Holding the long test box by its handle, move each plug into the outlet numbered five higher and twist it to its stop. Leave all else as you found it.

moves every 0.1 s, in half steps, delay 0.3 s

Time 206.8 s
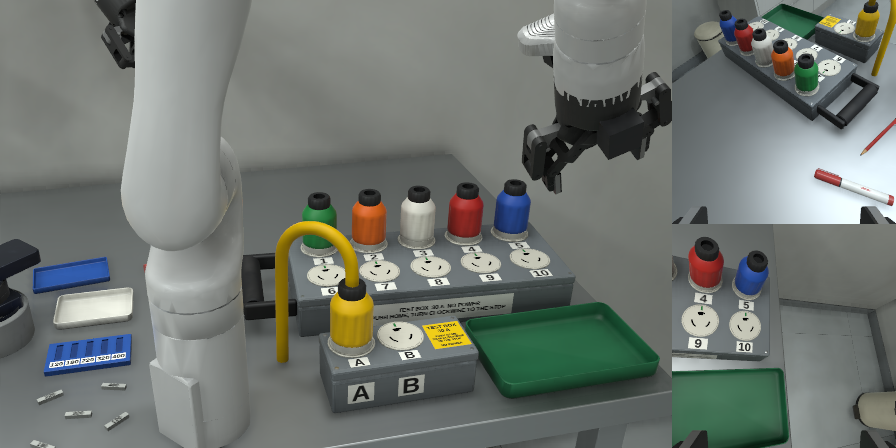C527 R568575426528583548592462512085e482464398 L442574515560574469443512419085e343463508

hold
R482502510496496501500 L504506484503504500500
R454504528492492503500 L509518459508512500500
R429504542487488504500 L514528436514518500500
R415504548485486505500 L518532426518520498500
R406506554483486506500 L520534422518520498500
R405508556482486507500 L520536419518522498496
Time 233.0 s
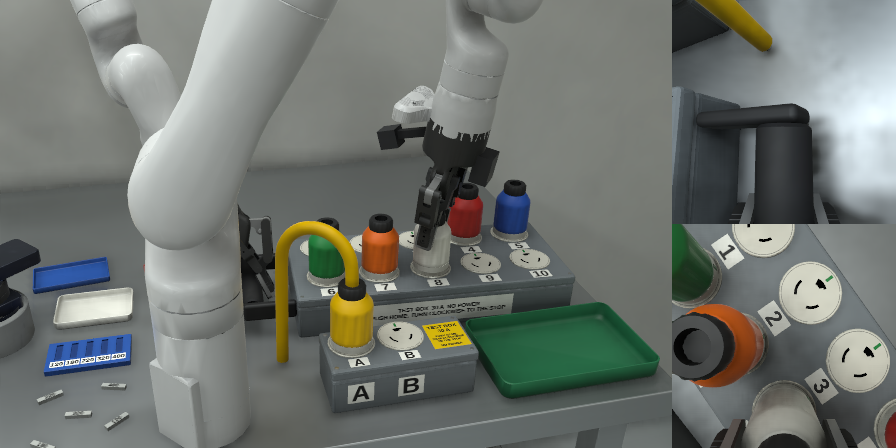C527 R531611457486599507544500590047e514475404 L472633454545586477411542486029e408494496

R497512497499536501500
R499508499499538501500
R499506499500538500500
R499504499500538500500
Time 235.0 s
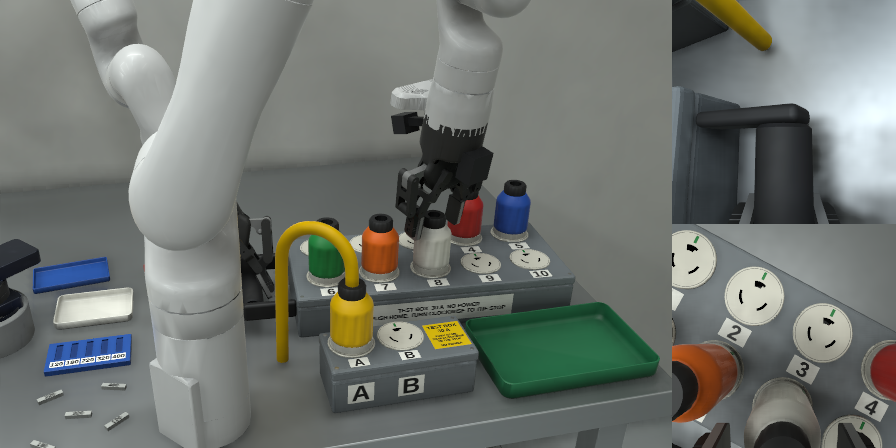C527 R532606457491599513580499560064e506471405 L472633454544587477410542486029e408494496

R547502573499494501500
R541532567499494501500
R532552553501492501500
R519564529501494501500
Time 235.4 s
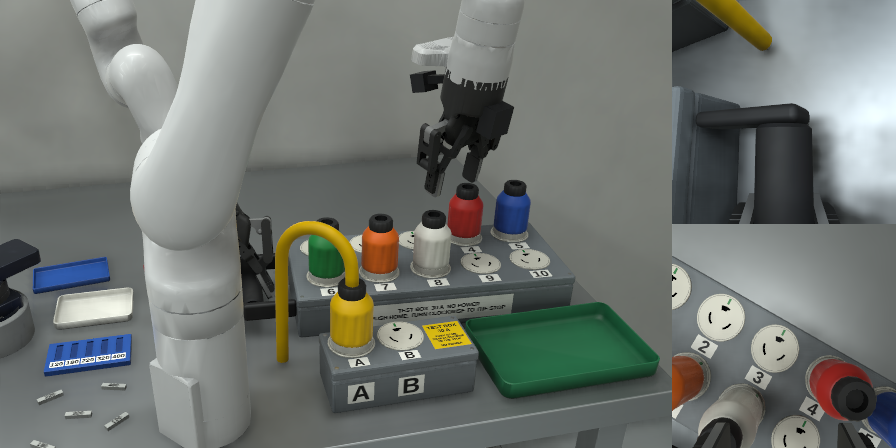C527 R540597469490599514578499563064e506471407 L472633454545587477410542486029e407494496

R507560513500496500500
R500536503
R500512500
hold
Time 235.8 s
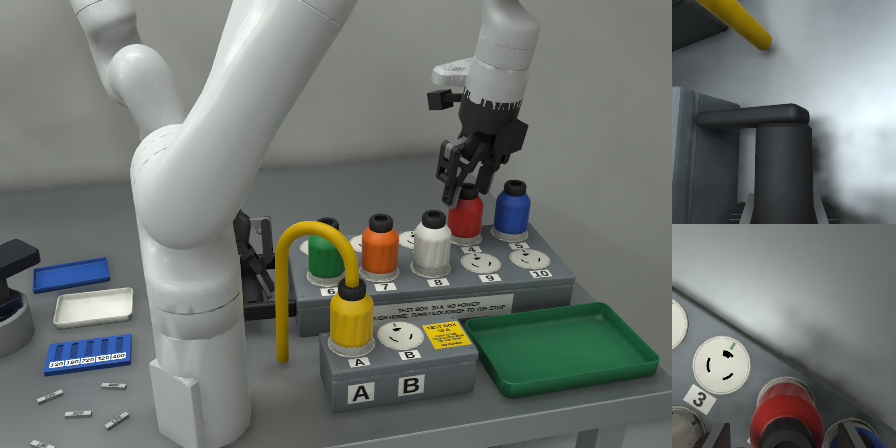C527 R546608478488598513575501566064e520480416 L472633454545587477411543486029e407494495

hold
R499500499500500500460
R500500500500500500460
R500500500500500500460
R500500500500500500460
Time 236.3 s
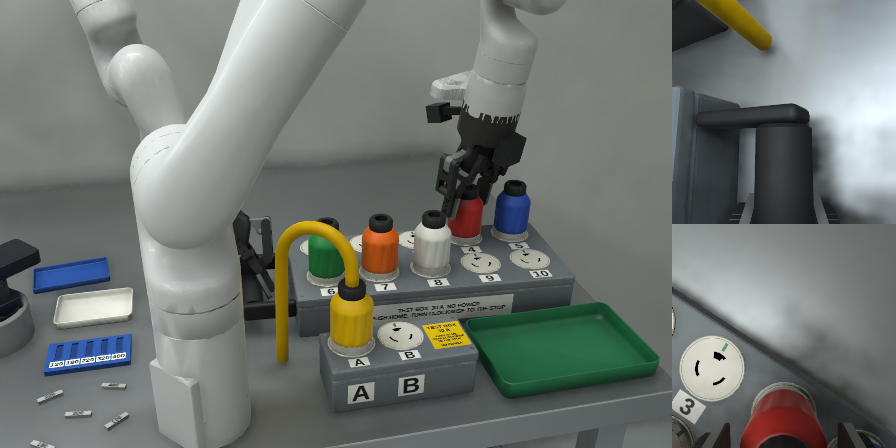C527 R546612478488598513575500567064e523482417 L472633454545587477410543486029e407494495

R500500500500498500490
R500500500500484500490
R500500500500468500490
R500498500500460500500
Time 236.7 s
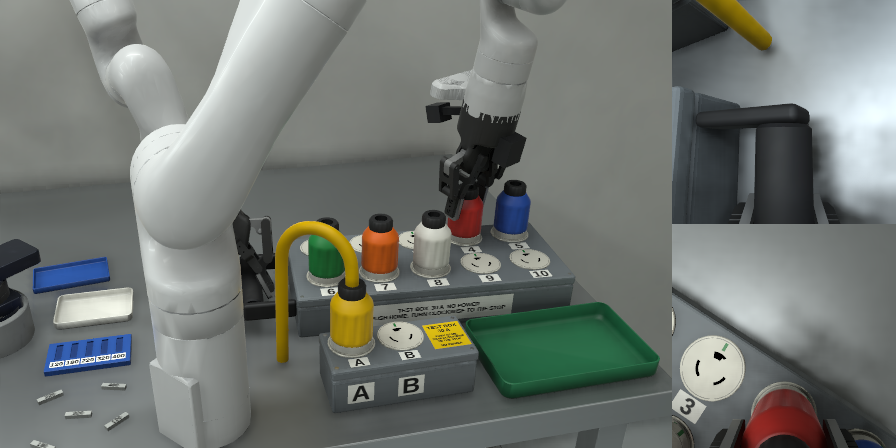C527 R546611478488598513575500567047e523482417 L472633454545587477411543486029e407494495

R500496500500458500500
R499492499500458500500
R499486499500460500500
R500484500500472500500
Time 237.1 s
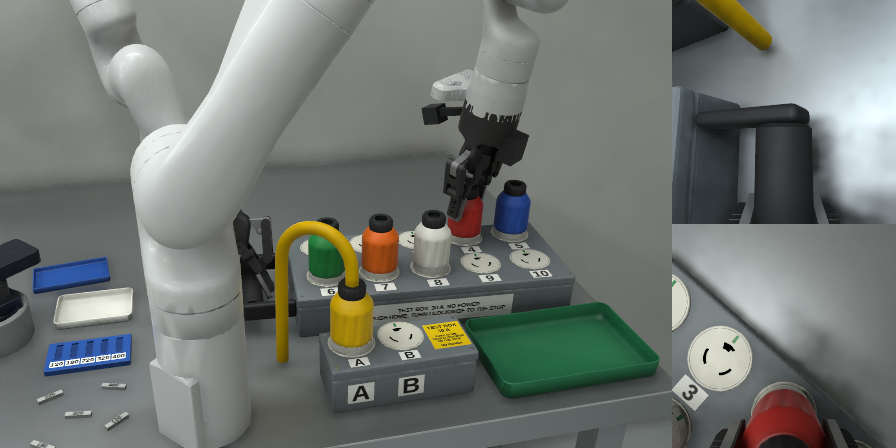C527 R546611478486598510561500579047e525483417 L472633454545587477411543486029e407494495

hold
R501484501500512500500
R501484501500522500500
R501484501500504500500
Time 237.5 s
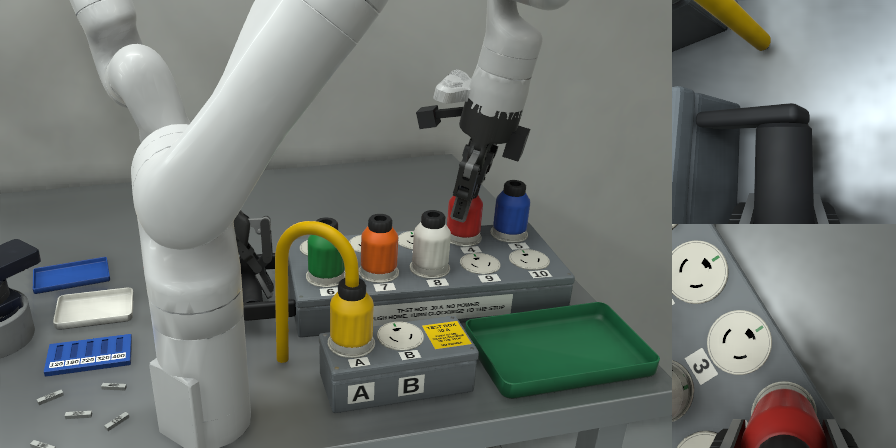C527 R545611478484598507539500592047e528485417 L472633454545587477411543487029e407494496

R501486501500484500500
R501486501500498500500
R501486501500516500500
R501486501501502499500
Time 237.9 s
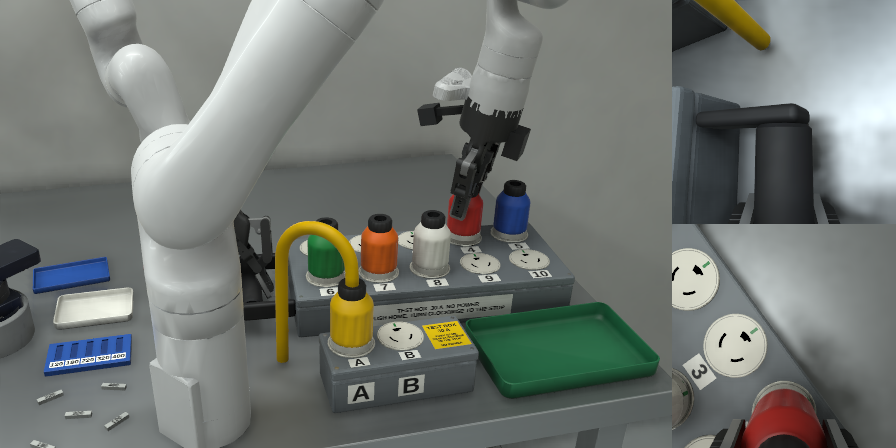C527 R545610478484598508545500590047e527485416 L472633454545587477411543487029e407494496

R500494500503482500500
R501500499503498500500
R501500501500518500500
R500500500500502500500
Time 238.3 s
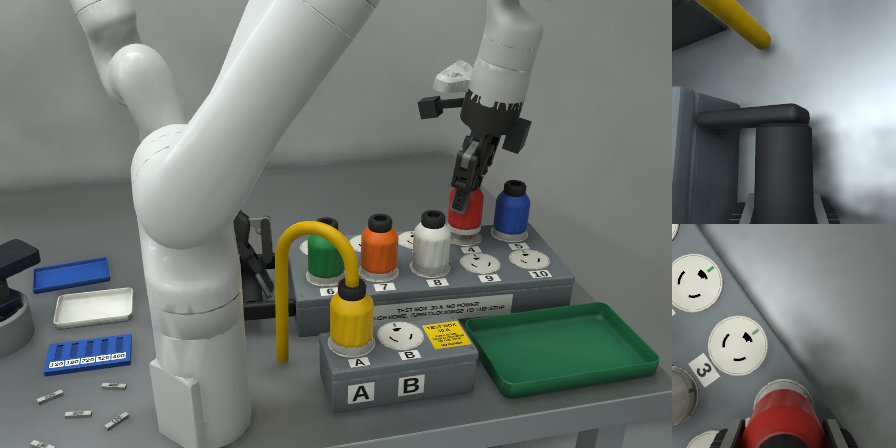C527 R545608478484599507544501590047e526484416 L472633454545587477410543487029e407494496

R500500500501480499500
R500502500500490500500
R500504500500506500500
R500504500501508501500
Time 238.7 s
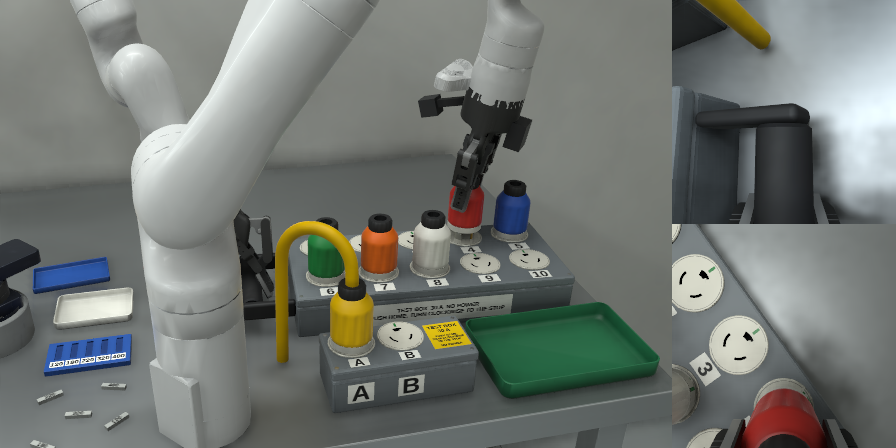C527 R546607478485599507544500590047e526484416 L472633454544587477410542487029e407494495

hold
hold
hold
R500486500
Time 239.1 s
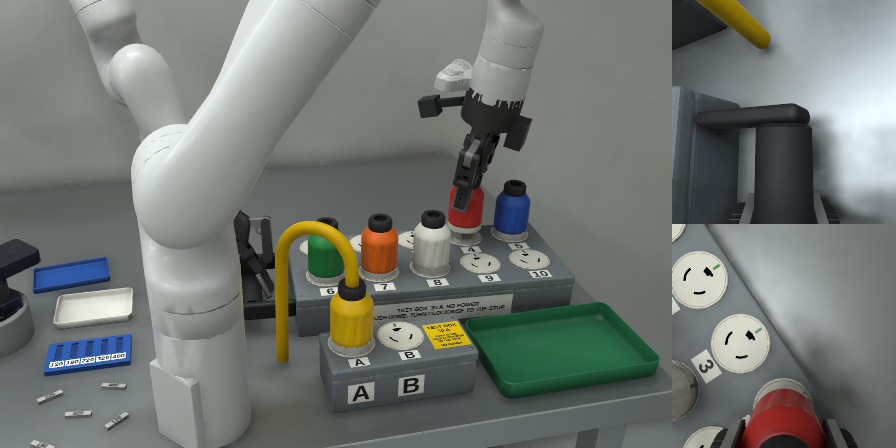C527 R546608478484598507543500590047e526484416 L472633454544587478410542487029e407494495

R500472497
R502478480
R506496456
R510502438499500499500
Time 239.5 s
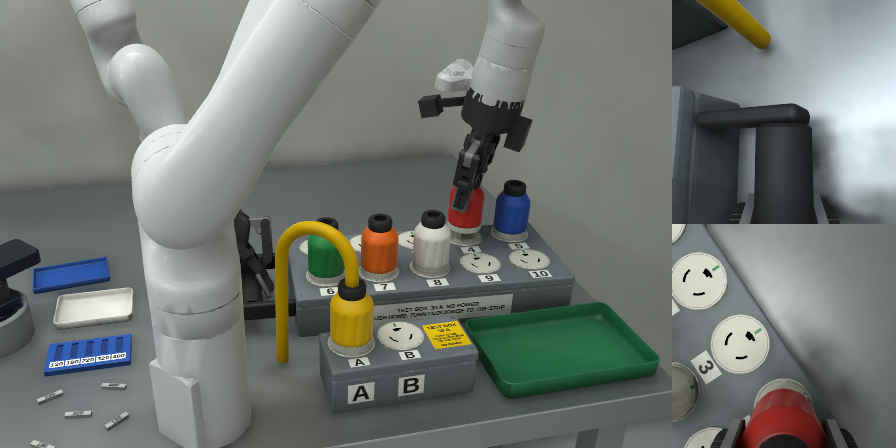C527 R546607478484598508543500590047e526484415 L472633454544587478410542487029e407494495

R511500430
R509504436
R508508452
R504506476
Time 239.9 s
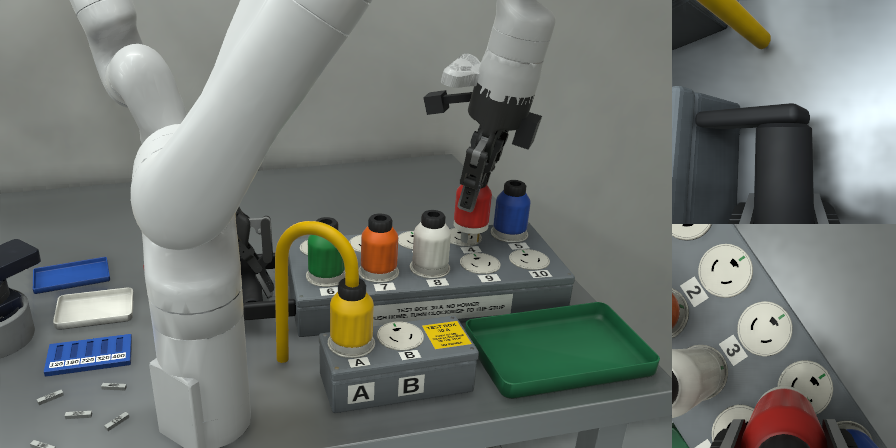C527 R547604470485599508543500590047e523481410 L472633454544587478410542487029e407494495

hold
hold
hold
R499500499
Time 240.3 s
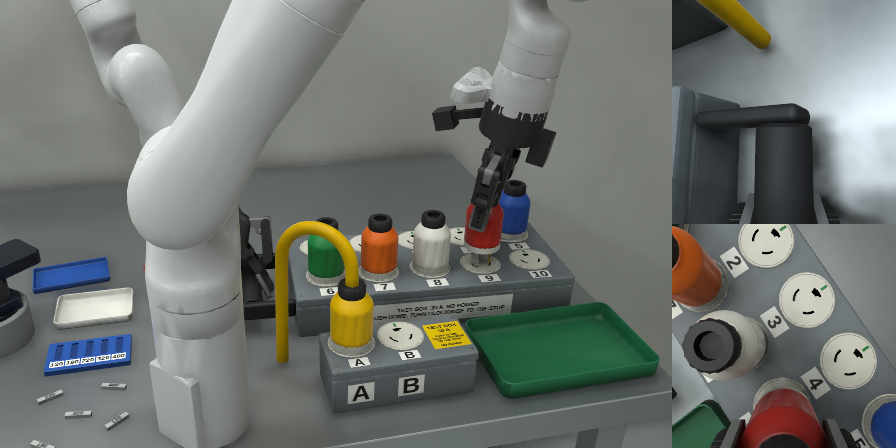C527 R548605459485599507543500590047e522479404 L472633454545587478410543487029e407494495

R499504499
R500508500
R500510500
R500508500
